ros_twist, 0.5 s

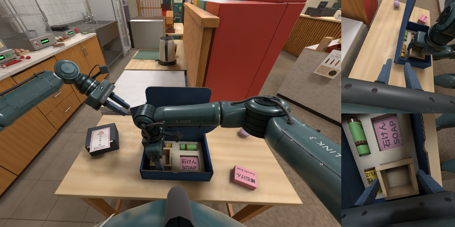R 391 50 64, -2 -18 -98, -100 0 2, 89. L 498 197 210, 0 -72 -70, -100 0 0, 30. Base. Camera 113 4 535, 75 3 -66, 4 -100 0

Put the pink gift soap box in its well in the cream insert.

right_twist: {linear: {x: -0.026, y: -0.149, z: 0.098}, angular: {x: -0.03, y: 0.01, z: -0.36}}
right_gripper: {position: 0.085}
left_twist: {linear: {x: 0.000, y: 0.000, z: 0.000}, angular: {x: 0.00, y: 0.00, z: 0.00}}
left_gripper: {position: 0.030}
cmd_vel: {linear: {x: 0.000, y: 0.000}, angular: {z: 0.000}}
